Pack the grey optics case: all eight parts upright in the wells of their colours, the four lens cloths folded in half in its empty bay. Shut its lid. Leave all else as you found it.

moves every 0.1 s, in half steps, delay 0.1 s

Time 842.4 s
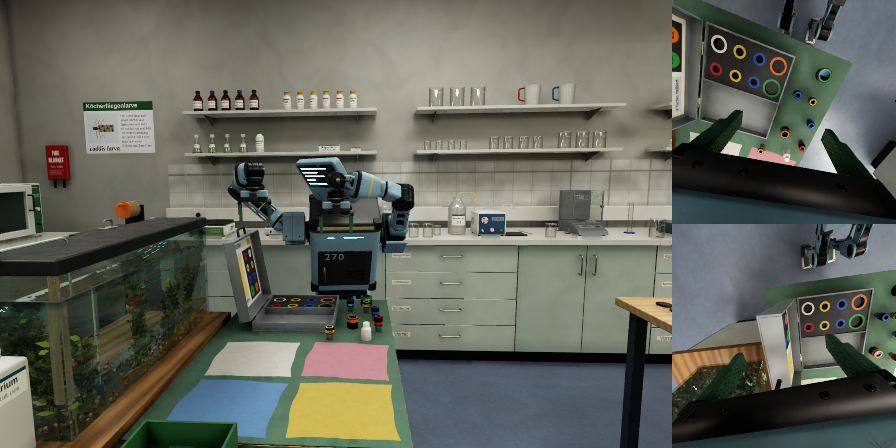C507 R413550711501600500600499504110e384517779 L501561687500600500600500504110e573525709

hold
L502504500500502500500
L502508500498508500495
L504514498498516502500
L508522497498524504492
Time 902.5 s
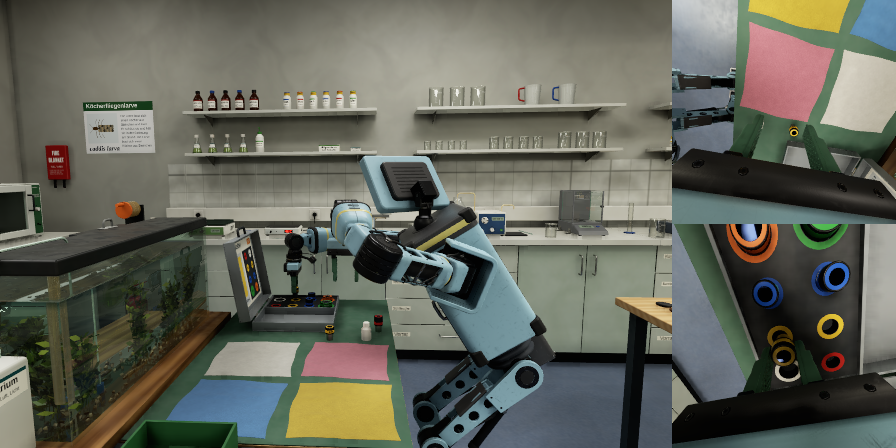C507 R456627707500600500494500400030e530571730 L508583577500600500400500510055e525550505

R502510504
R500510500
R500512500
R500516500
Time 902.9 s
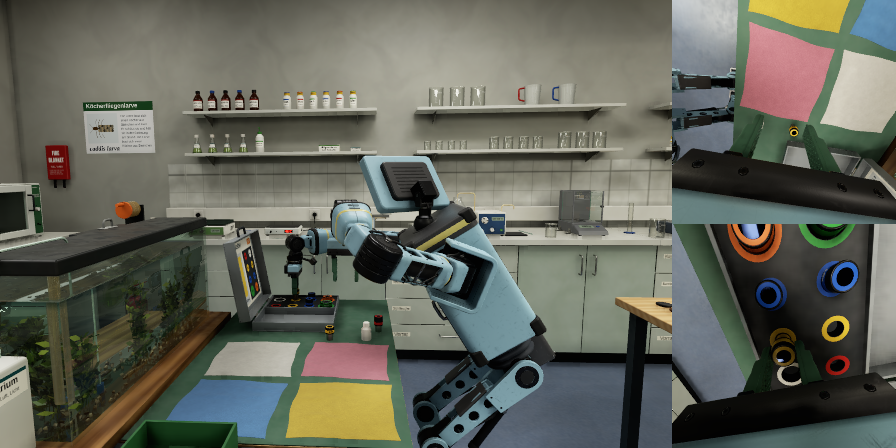C507 R456629707500600500494500400022e530572730 L508583577500600500400500510055e525550505

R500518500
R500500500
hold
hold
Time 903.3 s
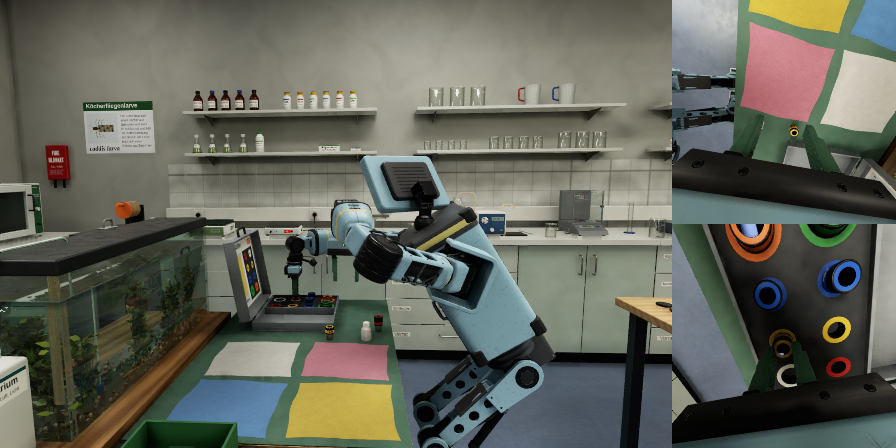C507 R456630707500600500494500400023e530573730 L508583577500600500400500510055e525550505

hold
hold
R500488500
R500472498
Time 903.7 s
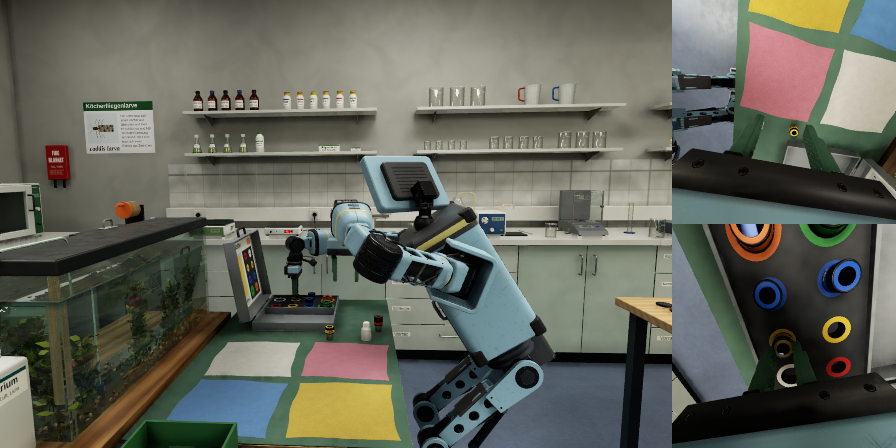C507 R456629707500600500494500400023e530572730 L508583577500600500400500510055e525550505

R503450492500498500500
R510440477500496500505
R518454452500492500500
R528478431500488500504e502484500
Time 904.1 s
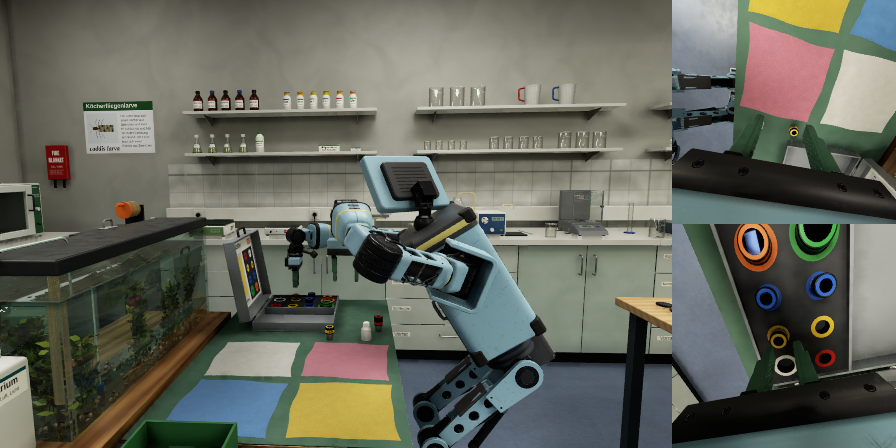C507 R458618701500600500497500400028e530568730 L508583577500600500400500510055e525549505

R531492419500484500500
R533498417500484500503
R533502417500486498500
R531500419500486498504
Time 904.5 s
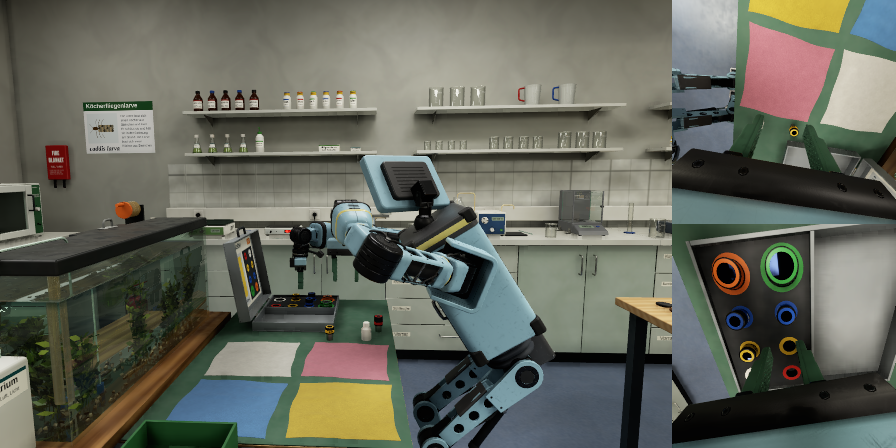C507 R465618684500600500509500400033e529567728 L508583577500600500400500510055e525549505

R531500419500486500500e484496475
R531500419500486500503e484494473
R533500419500484500500e484494471
R533500417500484500503
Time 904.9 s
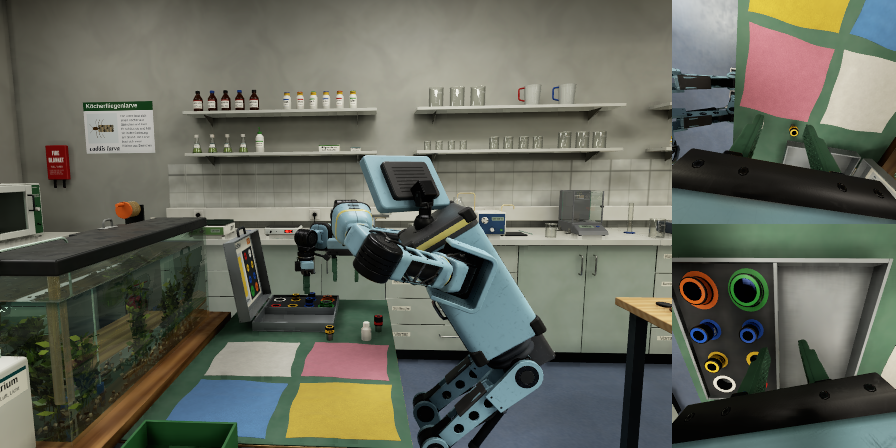C507 R472618666500600500520501402040e525566722 L508583577500600500400500510055e525550505

R531498417498486500500
R531502419498486498503
R531502419500484498500
R531500419500486500504
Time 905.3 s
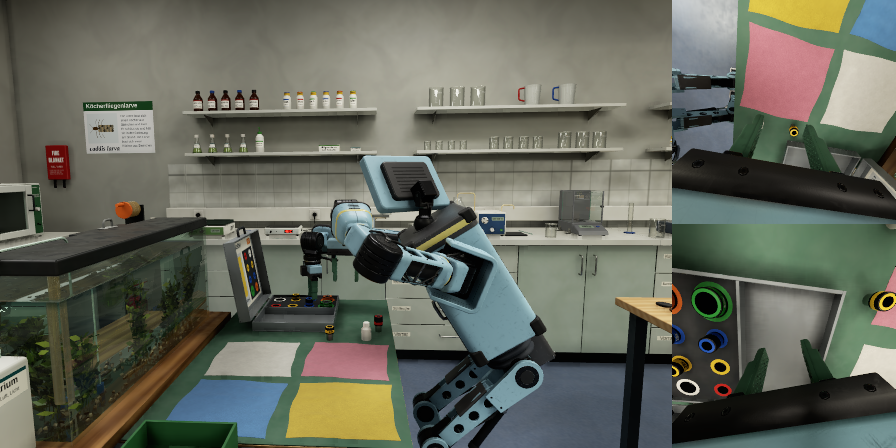C507 R479618648500600500531500405046e521567713 L508583577500600500400500510055e525549505

R533500419500486500500e481492447
R533500419500486500503
R531500419500484500500
R531500419500484500503
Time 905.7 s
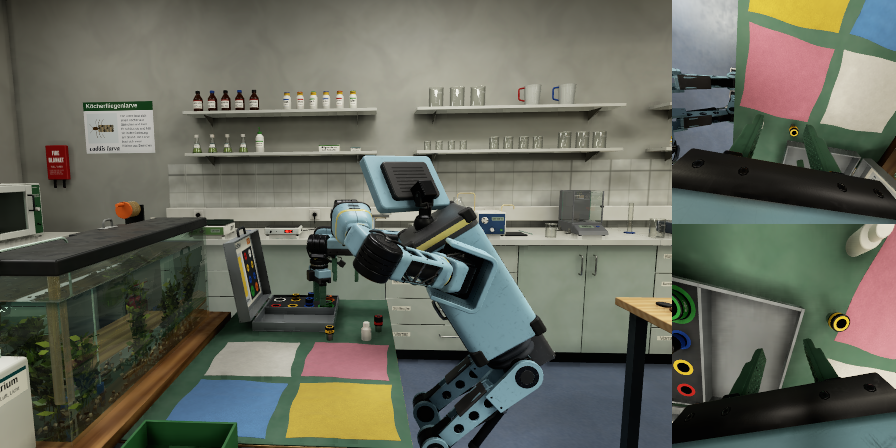C507 R487618630500600500542500409053e517566701 L508583577500600500400500510055e525549505

R531502419500486500500
R529508421500486500500
R524522434498488500500e493506446
R518534452498492500500
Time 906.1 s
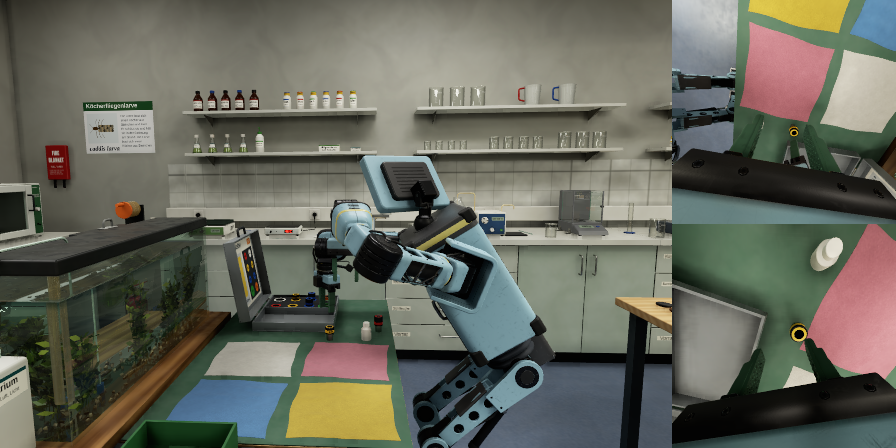C507 R493620613500600500551500414056e515567687 L508583577500600500400500510055e525550505

R510532477
R503524494500498500503
R500514500
hold
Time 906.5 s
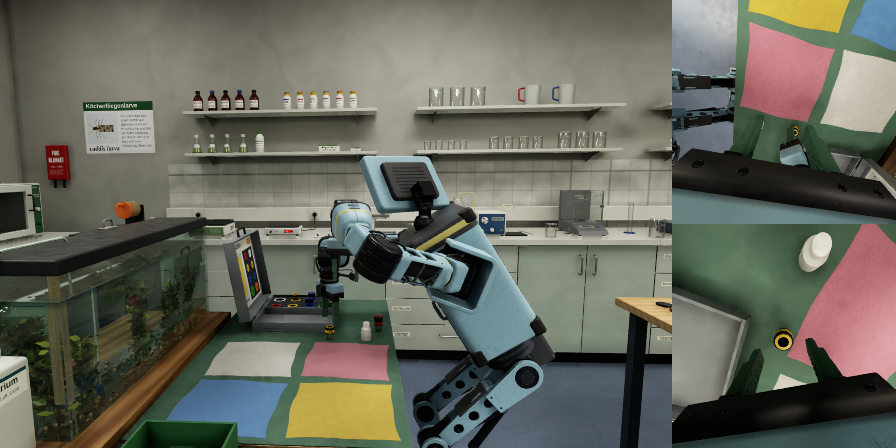C507 R494625610500600500553500415059e515569685 L508583577500600500400500510055e525550505

hold
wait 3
R500508500500500500497
R498520500500500500493
R498532500
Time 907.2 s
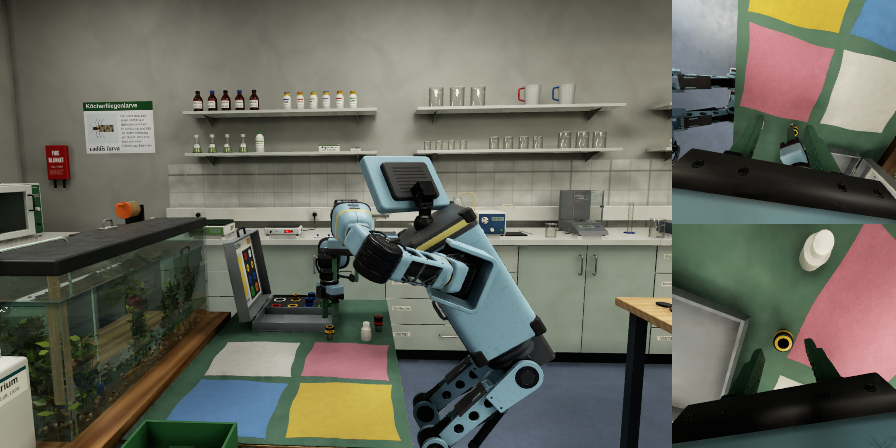C507 R494628610500600500553500415052e515571685 L508583577500600500400500510055e525550505

R498538500500500500497
R498538498
R498534500
R500524500
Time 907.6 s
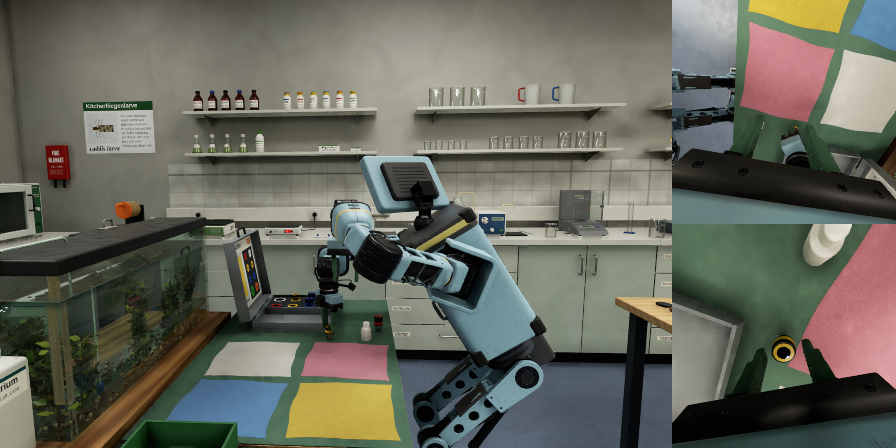C507 R494635610500600500553501415049e515575684 L508583577500600500400500510055e525550505

R500514500
hold
hold
R500500500500500500467
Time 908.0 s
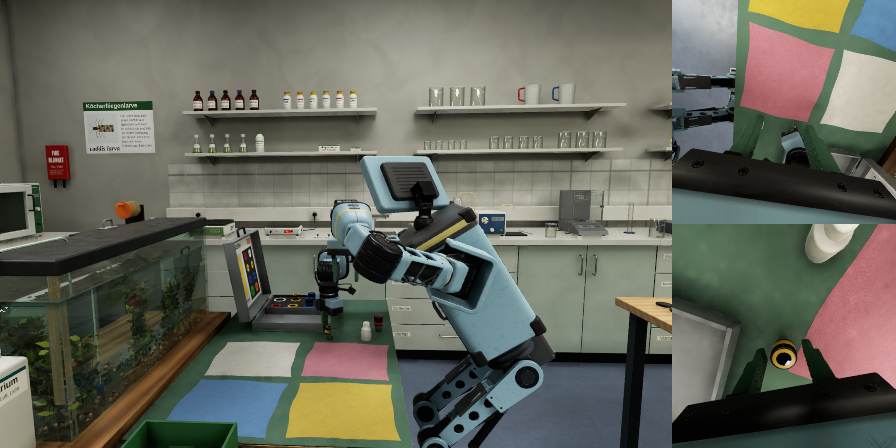C507 R494637610500600500553500415049e515576684 L508583577500600500400500510055e525550505

hold
hold
hold
hold
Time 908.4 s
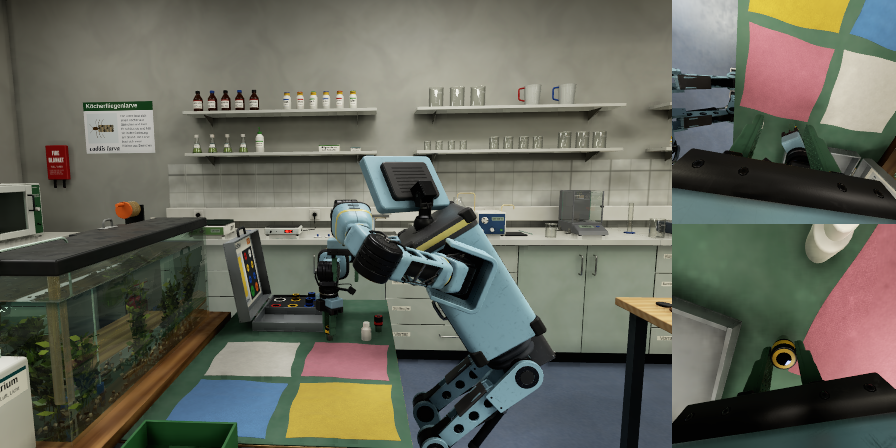C507 R494637610500600500553500415030e515576684 L508583577500600500400500510055e525550505

hold
R500492500
R500480500
R500462500e500474504
R500446500e500464502
R498432504500502500500e500462504
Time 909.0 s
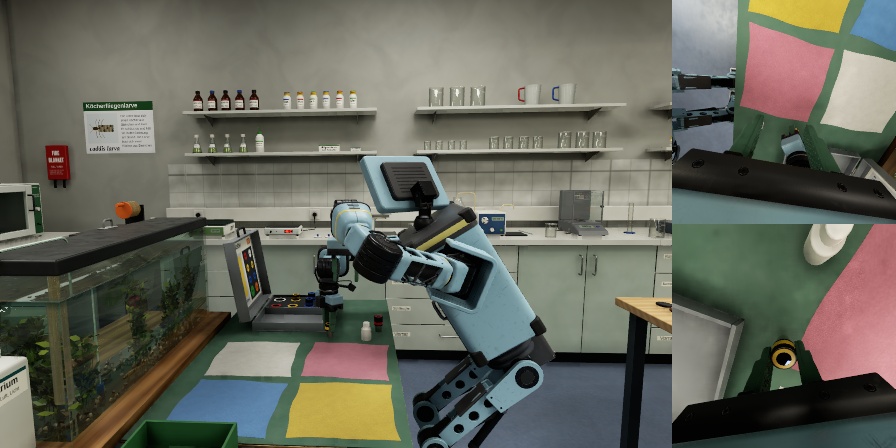C507 R494631610500600500553500415030e515571685 L508582577500600500400500510055e525549505

R495430512500504500500e501464510
R483440534500508500500e502470524
R472458553500512500500e506478542
R467478565500514500500e506490548
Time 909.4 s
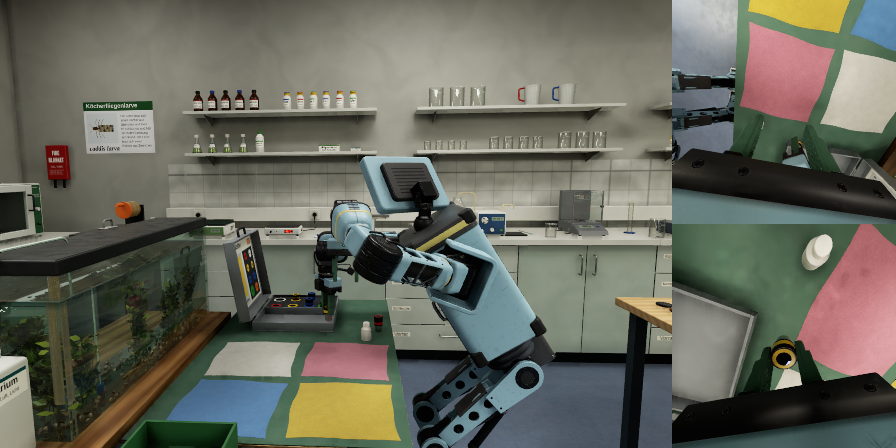C507 R491618615500600500548500412030e516565690 L508583577500600500400500510055e525550505

R466494569500514500500e509496553
R464502571500516500500
R464500571500516500500
R464500571500516500500
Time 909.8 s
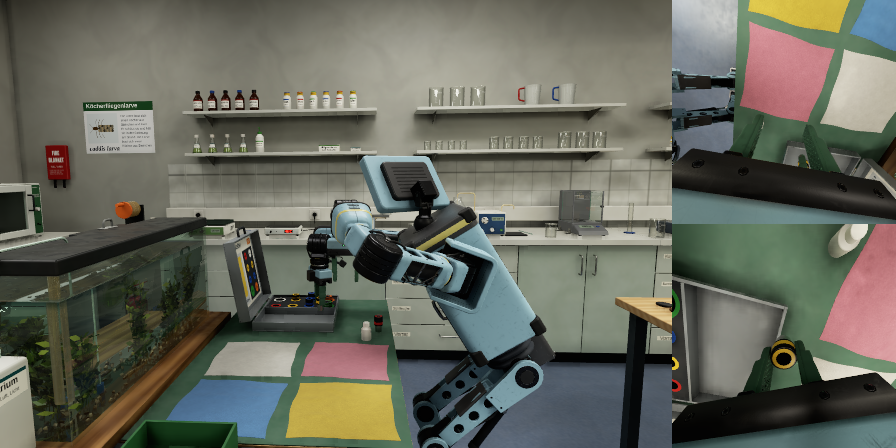C507 R483616630500600500538500408030e517565702 L508583577500600500400500510055e525549505

R464500571500516500500
R464500569502516500500
R464500569502516500500
R464500571500518500500e513498535
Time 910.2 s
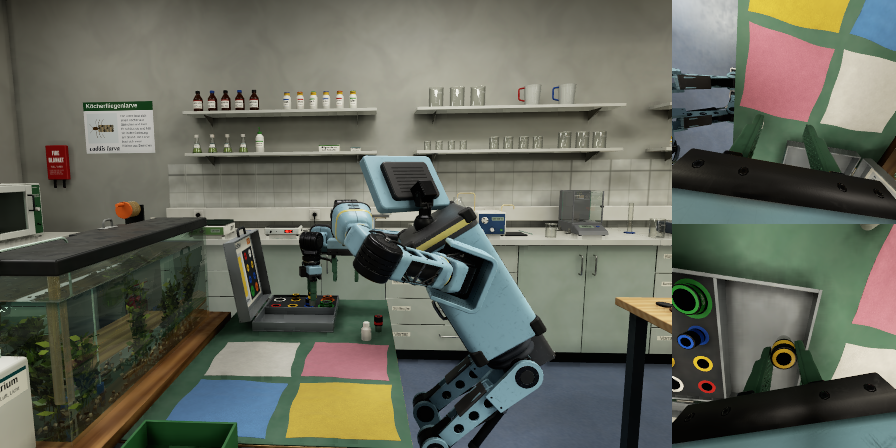C507 R475616646500600500526500404030e520566710 L508583577500600500400500510055e525549505

R464500571500518500500e513494531
R464498571500516500500
R466498569500516500500
R464500571500516500500
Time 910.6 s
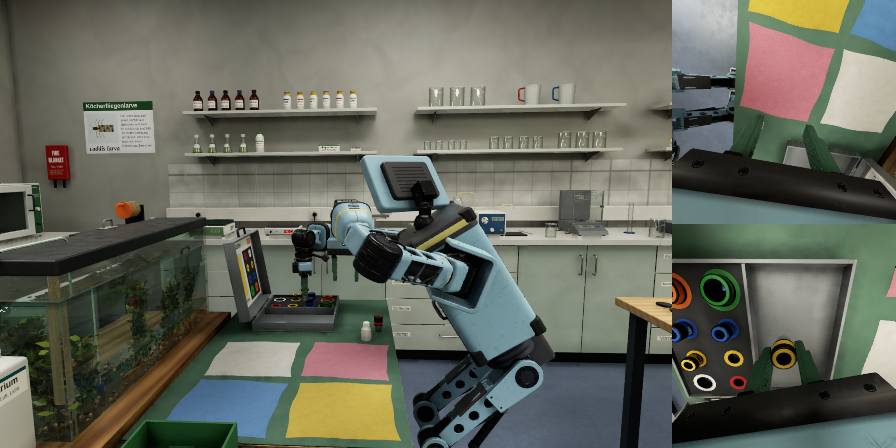C507 R467616662500600500514500401030e523566717 L508583577500600500400500510055e525549505

R464500571500516502500
R464502569500516502500
R464504569500516500500
R469518563500514500500e501504506
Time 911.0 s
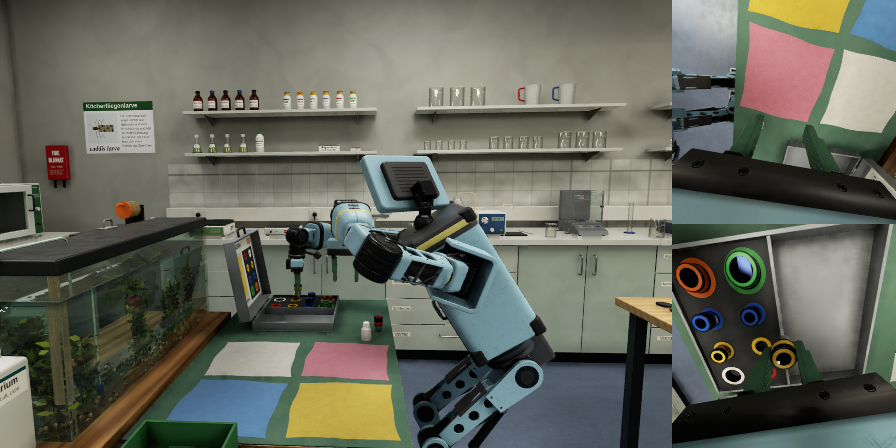C507 R459616677500600500501500400030e524567720 L508583577500600500400500510055e525549505

R474534550500512500500e500512504
R484544529e500518502
R493544513502502502500
R498534504
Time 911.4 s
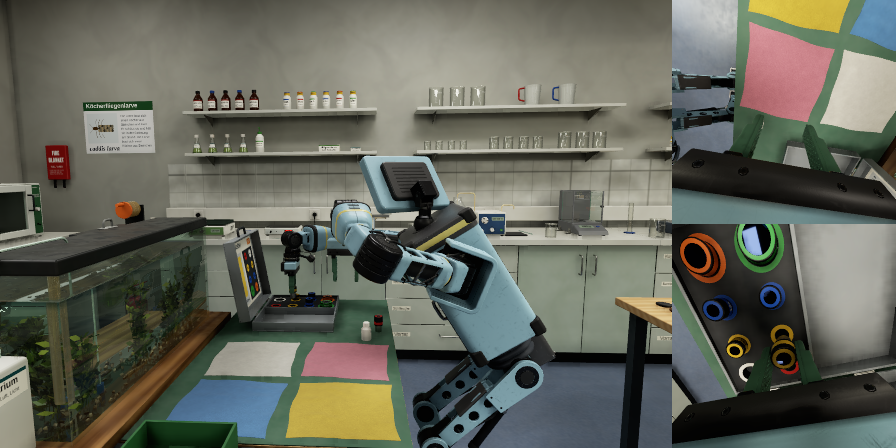C507 R455624686500600500495500400030e524570721 L508582577500600500400500510055e525549505

R500522500500502500500
hold
hold
R500500500
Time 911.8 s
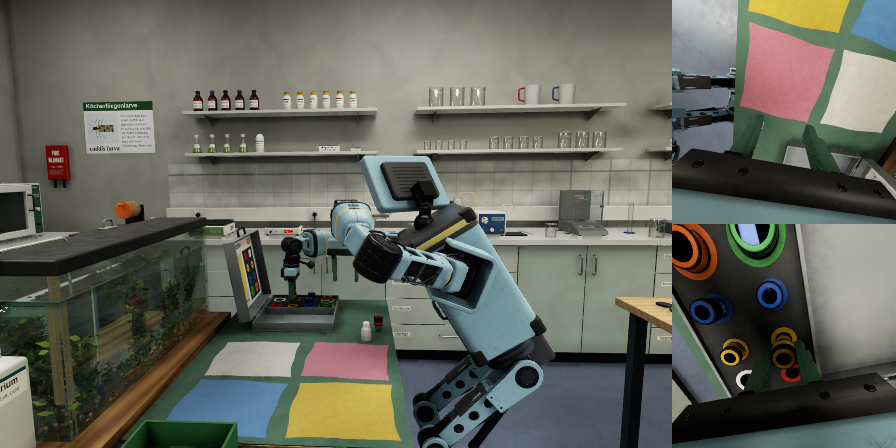C507 R454628687500600500494500400030e524572721 L508583577500600500400500510055e525549505

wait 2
R500502500
R500506500
R500508500
R500508500
R500510500
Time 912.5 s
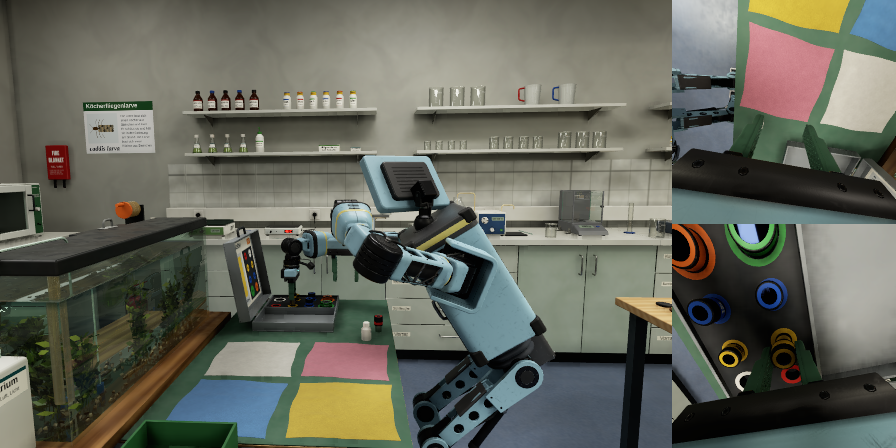C507 R455629687500600500494500400030e524572721 L508583577500600500400500510055e525549505

R500512500
R498516500
R500516498
R500516498
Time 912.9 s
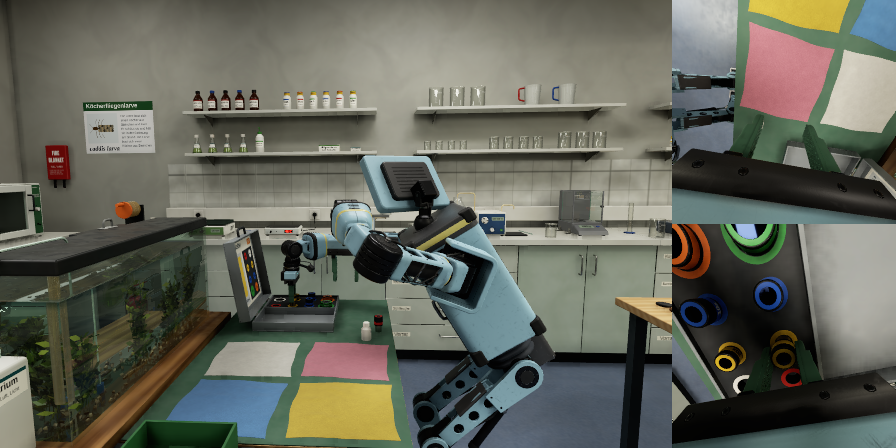C507 R454632687500600500494500400030e524574720 L508583577500600500400500510055e525549505

R500516500
R500514500
R500508500
R500504500
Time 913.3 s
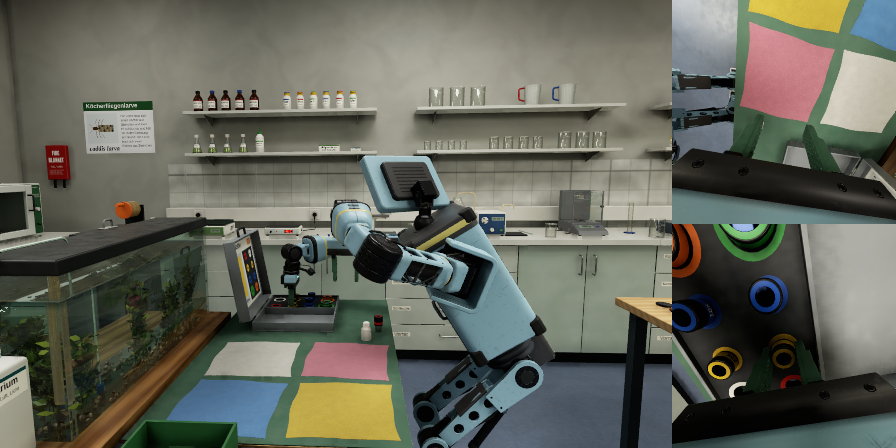C507 R454636686500600500494500400030e524576720 L508583577500600500400500510055e525549505

hold
hold
R500500500500500500514
hold
hold
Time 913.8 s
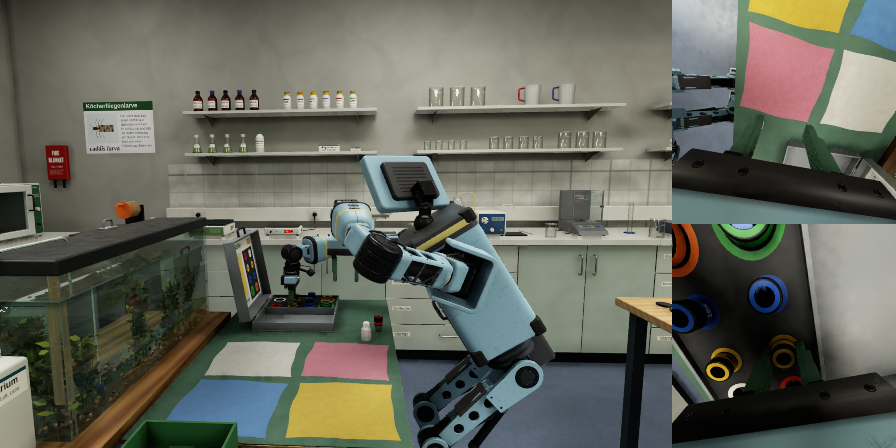C507 R454636686500600500494500400038e524576720 L508583577500600500400500510055e525549505

hold
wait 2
R500494500
R500482500
R500458500
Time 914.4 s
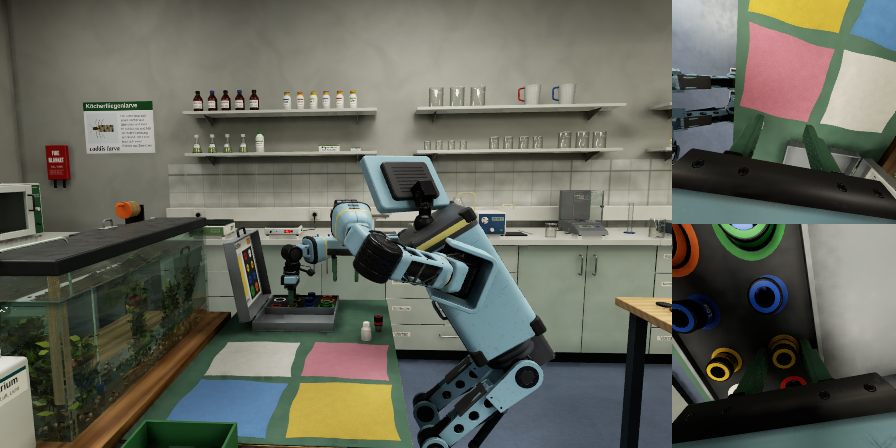C507 R454635686500600500494500400044e524575720 L508583577500600500400500510055e525549505

R500432500
R509424491500494500500e502456504
R524430474498488502500
R540448456498480504503
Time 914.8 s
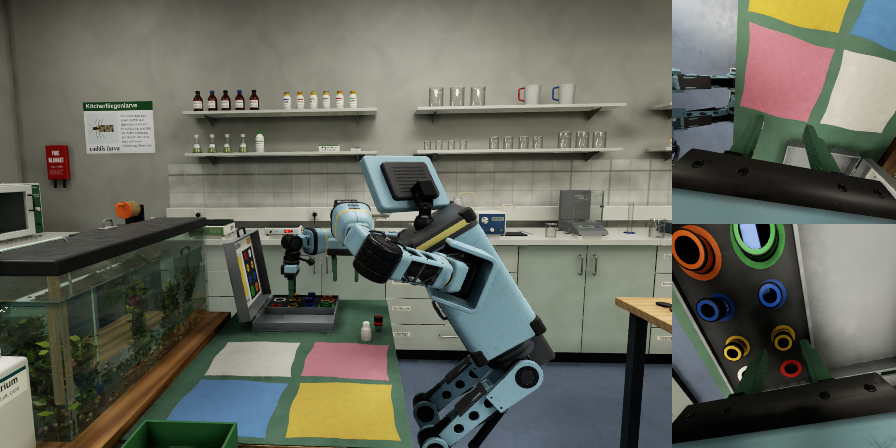C507 R456621685499600500497500400044e525567722 L508583577500600500400500510055e525550505

R555476443496474504500
R561496435496470504500
R562500430497468506500
R564500428497468506500
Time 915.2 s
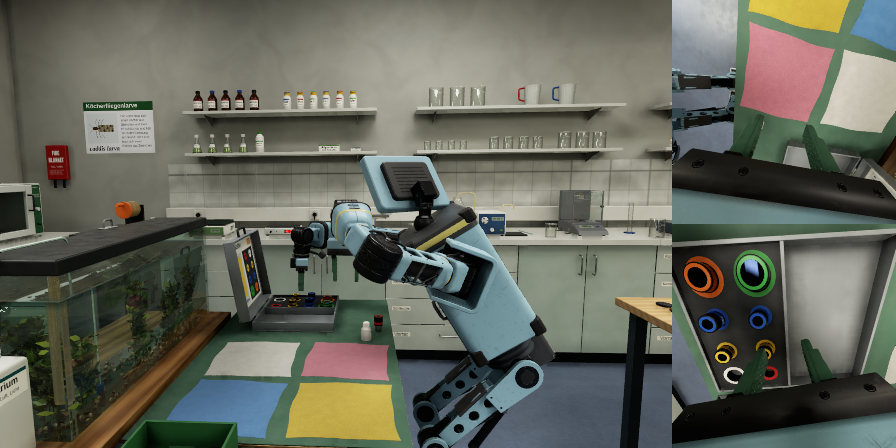C507 R468616672495600497517498401047e528567726 L508583577500600500400500510055e525550505

R564500430496470504500e500498500
R562502430494470504504e498498496
R562502430494468504500e495500492
R562500430496468504505e491500485
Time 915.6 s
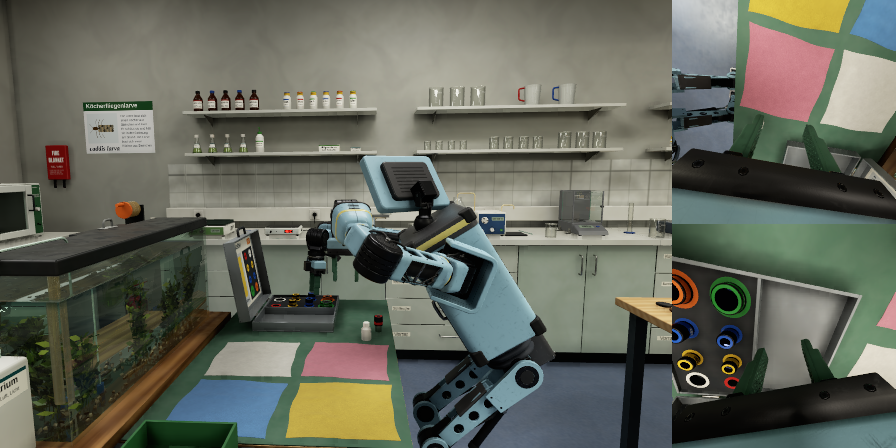C507 R482616657492599493540496408052e527567726 L508583577500600500400500510055e525549505

R564500430497468506500e491500485
R564500430497468506500
R562500430496470504500
R562500430496470504503
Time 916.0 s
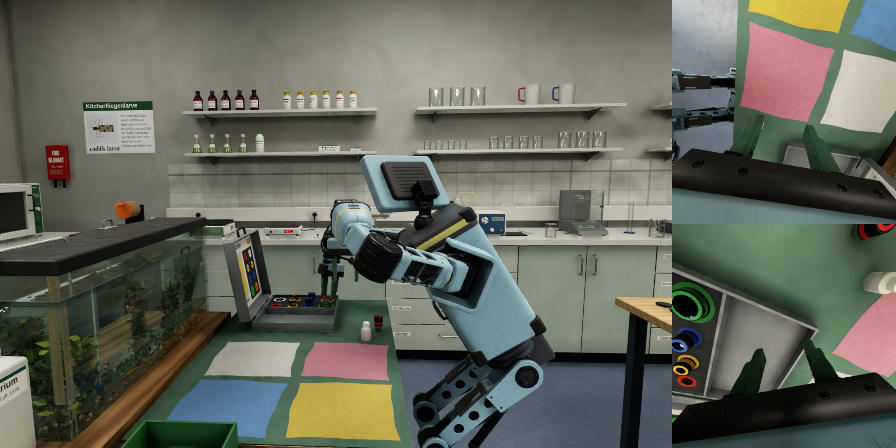C507 R496616641489599488561497421053e525567721 L508583577500600500400500510055e525549505

R564500430495468506500
R564500430495468506500
R562500430496470504500e480494452
R562500430496468504503e479494448
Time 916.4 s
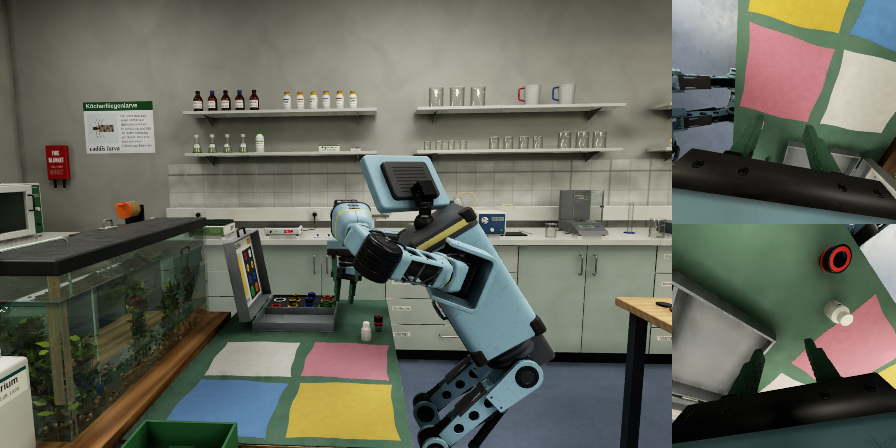C507 R510616626489598482578498437056e520567712 L508583577500600500400500510055e525549505

R562502430497468506500e481498441
R557512437497472506500e483504445
R546526450496478504500
R532534469498486500500
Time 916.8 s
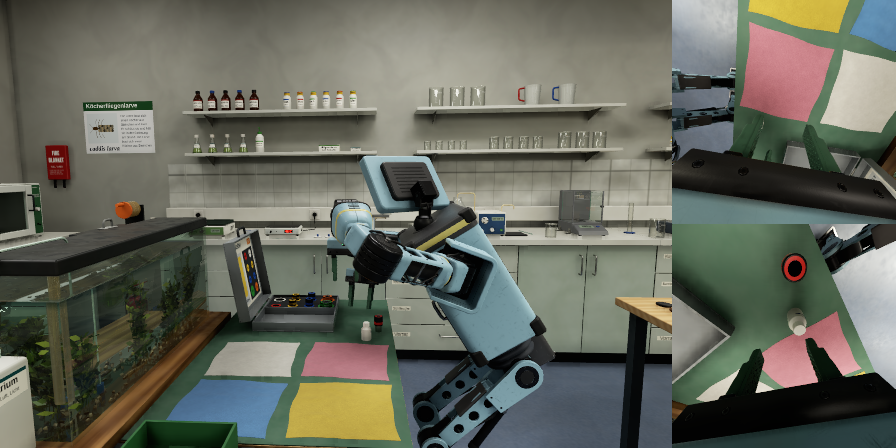C507 R523618612489597478590500456059e517568700 L508583577500600500400500510055e525550505

R513528487498494500500
R502520496
hold
hold
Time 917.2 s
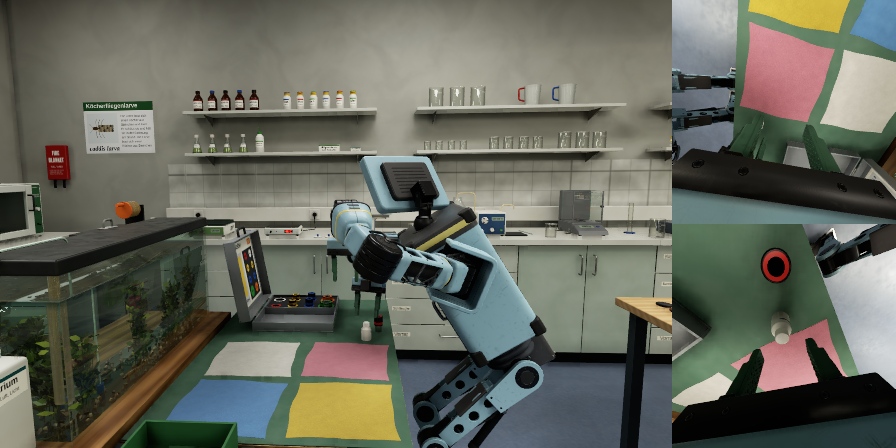C507 R526623609490597476592500460059e516570698 L508583577500600500400500510055e525550505

hold
R500510500
R500524500500500500495
R500538500
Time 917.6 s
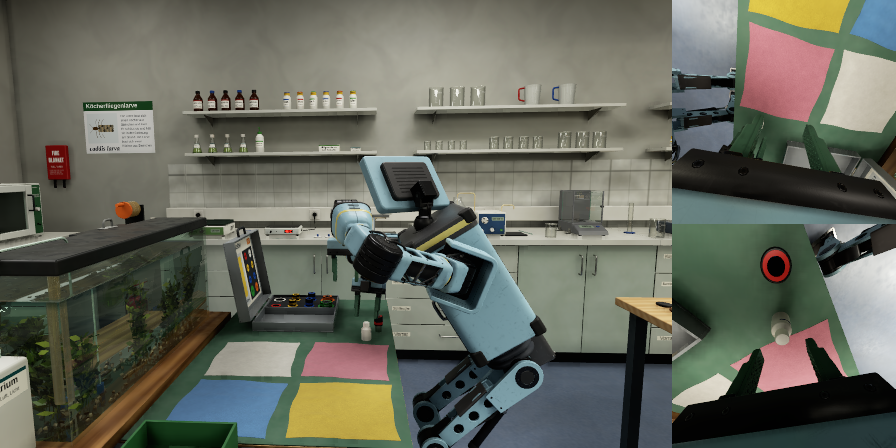C507 R526625609489597476592500460058e516572698 L508583577500600500400500510055e525550505

R498546500500500500497
R498544500
R500538500
R500528500
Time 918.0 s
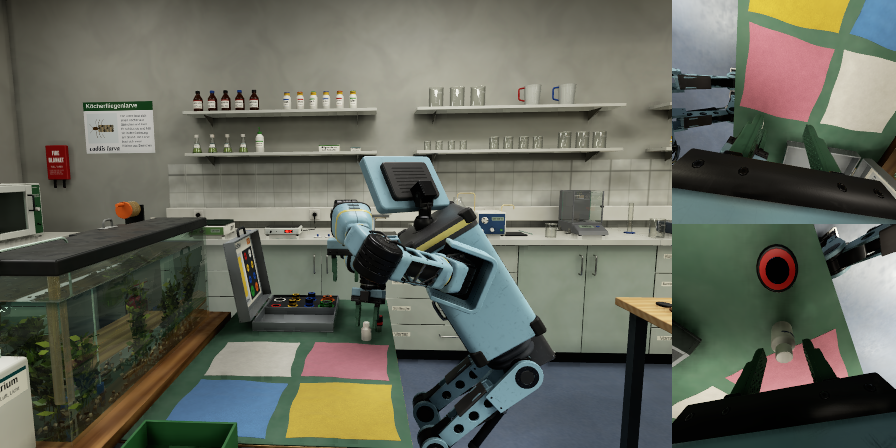C507 R525634609490597476592500460051e516578698 L508583577500600500400500510055e525550505

R500518500
hold
hold
R498500500500500500467
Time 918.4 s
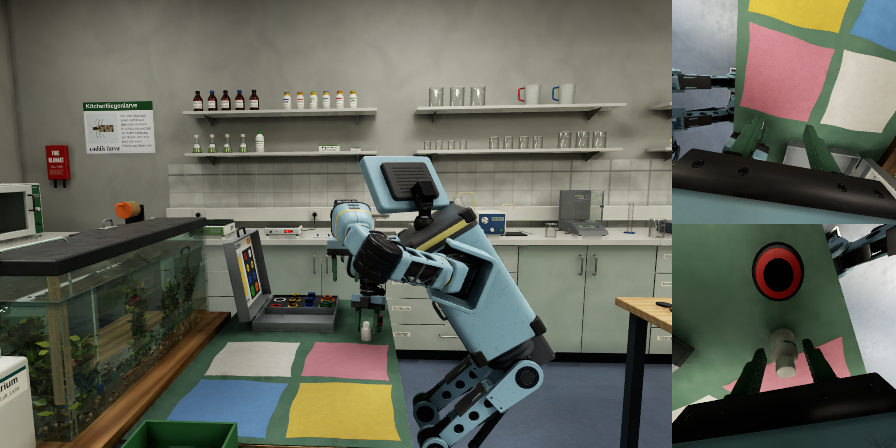C507 R525637609490597476592500460051e517579698 L508583577500600500400500510055e525550505

hold
R500500500
hold
hold
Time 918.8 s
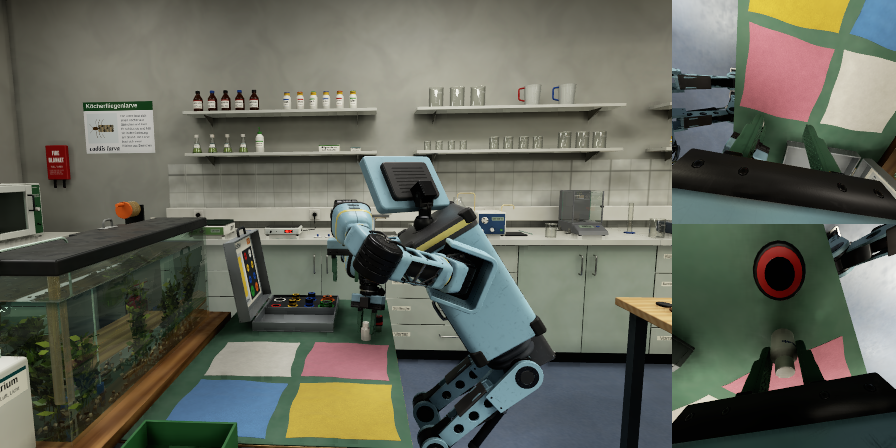C507 R525637609490597476592500460032e517579698 L508583577500600500400500510055e525550505

hold
R500490500
R500478500e500480496
R500460500
R500442500
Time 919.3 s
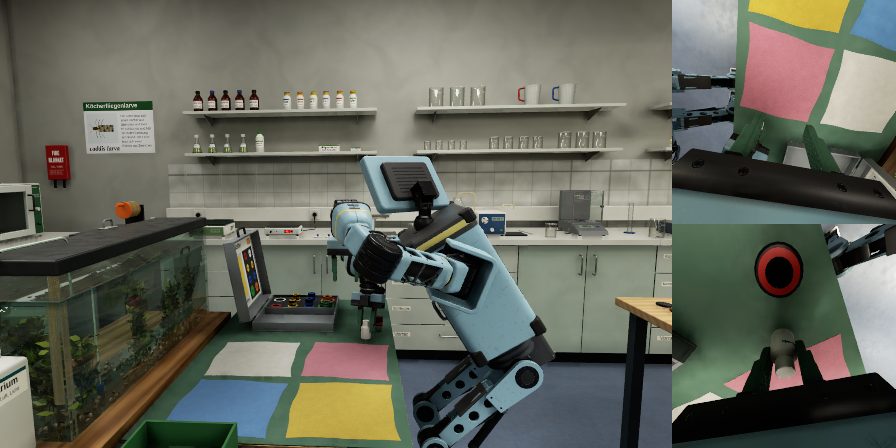C507 R525634609489597476592500460032e516576698 L508582577500600500400500510055e525549505

R498428504
R491424513500504500500
R474438530500512500500
R456458548500518500500
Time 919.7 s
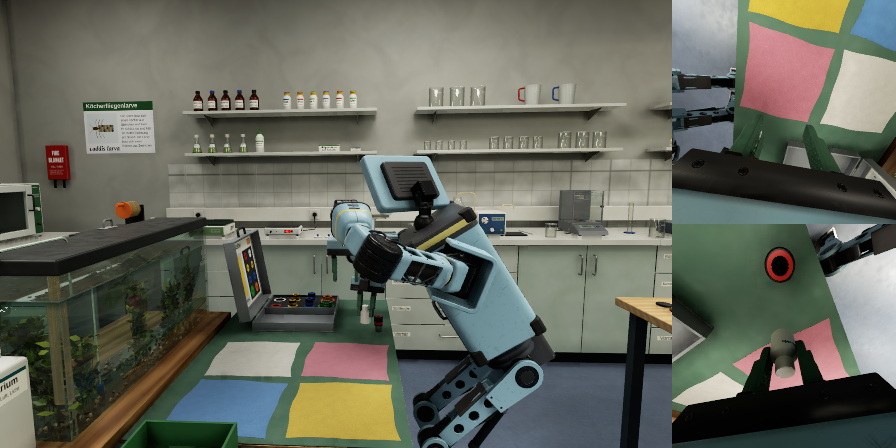C507 R524619611489596476591500458032e517568702 L508583577500600500400500510055e525549505

R447480561500520500500e519484559
R443494565500522500500
R443500565500524500500
R441500565502524500500
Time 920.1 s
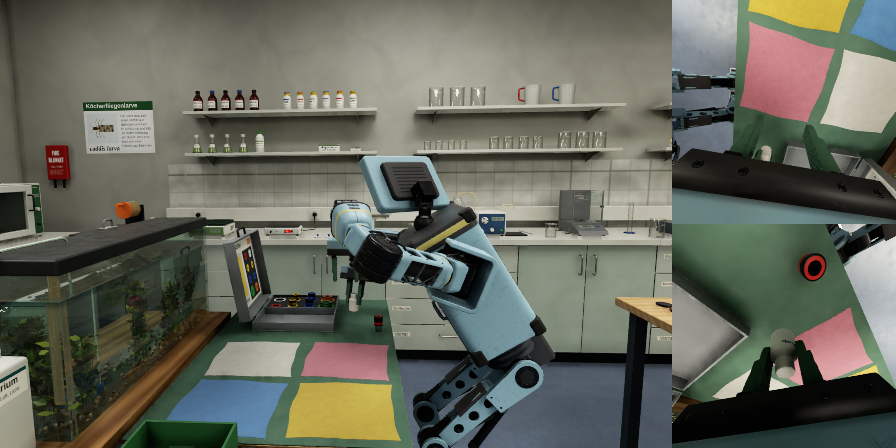C507 R512615624485596478583500444032e522566715 L508583577500600500400500510055e525550505

R441500565502524500500
R443500565500524500500
R443500565500522500500
R443500565500522500500
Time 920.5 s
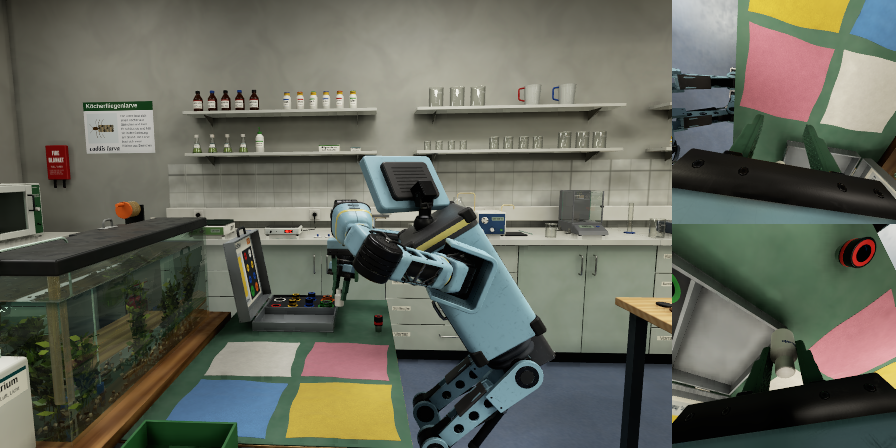C507 R499615638482597481571500430032e527568725 L508583577500600500400500510055e525550505

R441500565500524502500e523498536
R441500565500524502500e520492528
R441498565500524500500
R443498565500522500500
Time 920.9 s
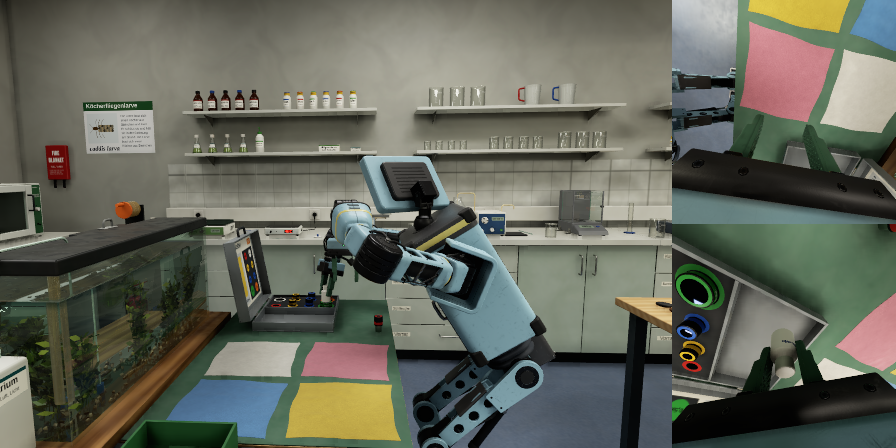C507 R486615653479597485558500418032e531567732 L508582577500600500400500510055e525549505

R443500567500522500500
R443500567500524500500
R443500565500524500500
R441500565502524502500
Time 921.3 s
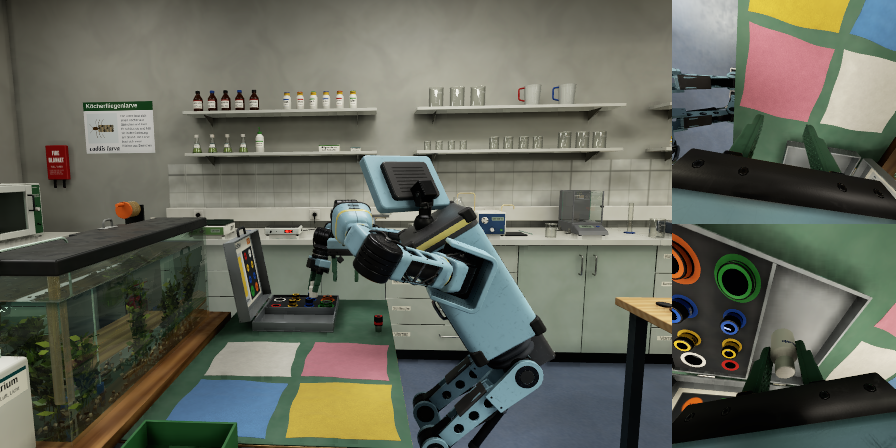C507 R474615667477597488543499410032e534568735 L508583577500600500400500510055e525549505

R443500565502524502500
R443500565500522500500
R443498567500522500500e500492498
R443498565500524500500
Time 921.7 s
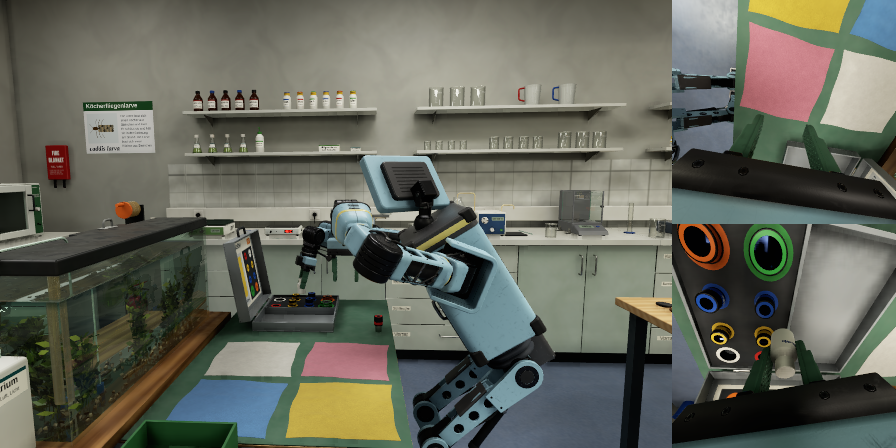C507 R461615682475597493526500403032e534568735 L508583577500600500400500510055e525549505

R443498565500524502500
R443504565500524502500
R443500565500522502500
R443504565500522500500
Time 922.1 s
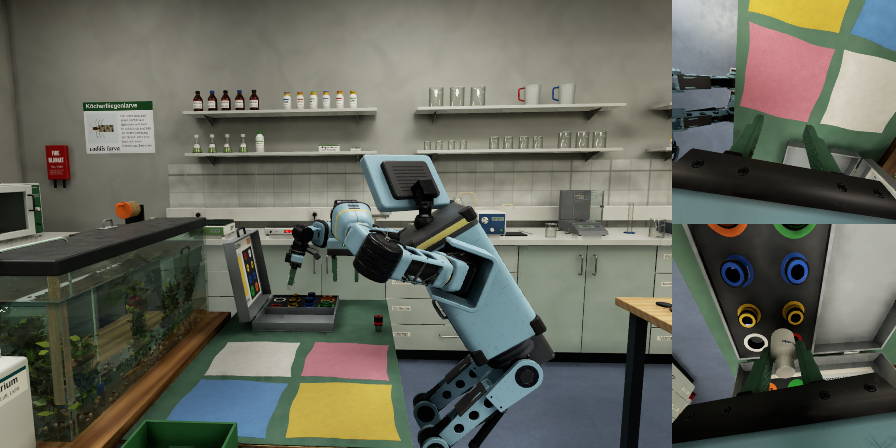C507 R448615696474597497508500400032e531568732 L508583577500600500400500510055e525549505

R451520556500520500500
R460540546502516502500
R476548526502510502500
R491548509
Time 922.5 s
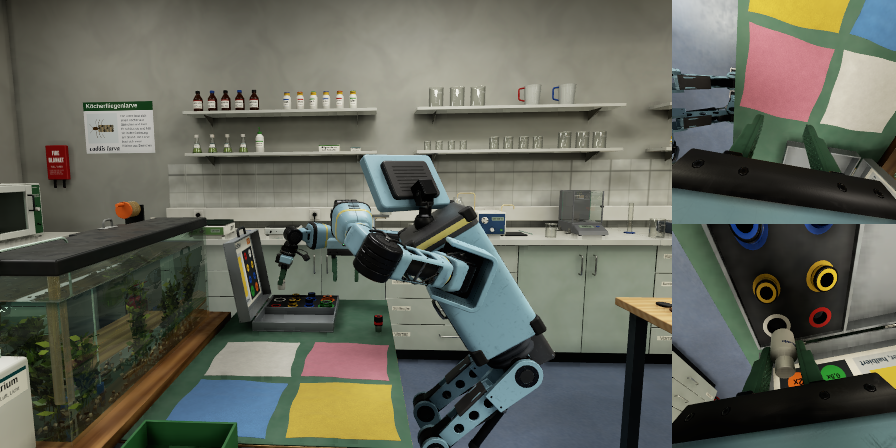C507 R439621708474597501495500400032e528572726 L508583577500600500400500510055e525549505

R498536500
R500524500
hold
hold
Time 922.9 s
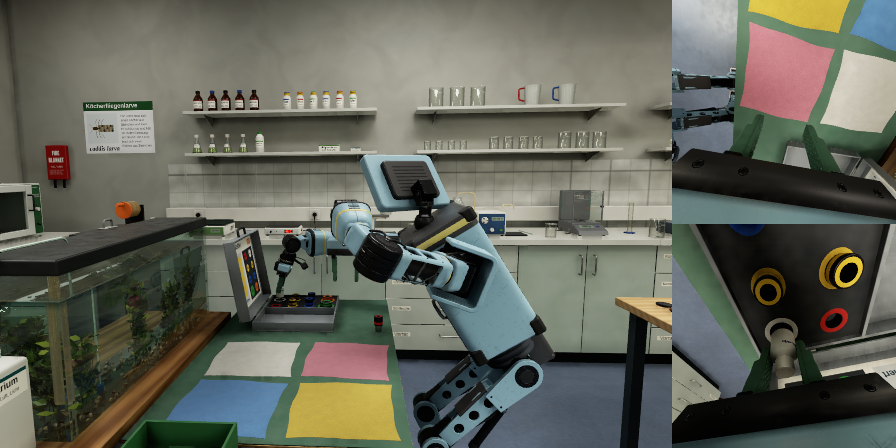C507 R438628708474597502494500400032e528575726 L508583577500600500400500510055e525549505

hold
R500504498
R500506500
R500508500
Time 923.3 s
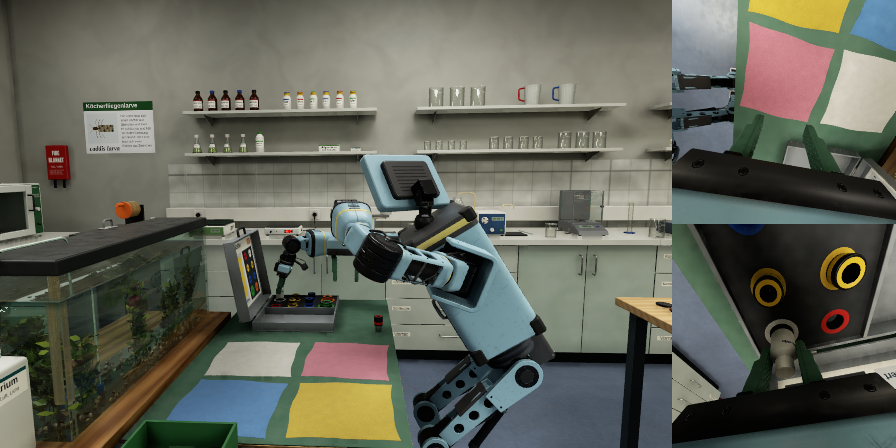C507 R438628708474597502494500400032e527575726 L508583577500600500400500510055e525549505

R500508500
R500510500
R500512500e500498502
R500516500
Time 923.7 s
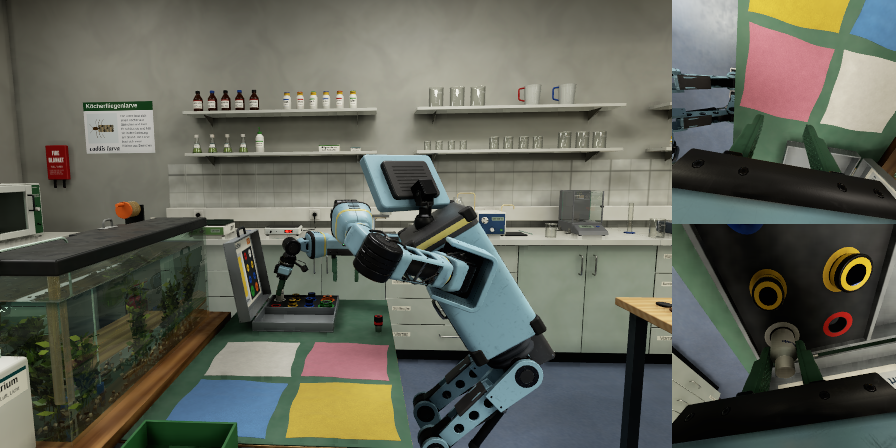C507 R438631708474597502494500400032e527575726 L508583577500600500400500510055e525549505

R500516500
R500516500
R500516500
R500514500
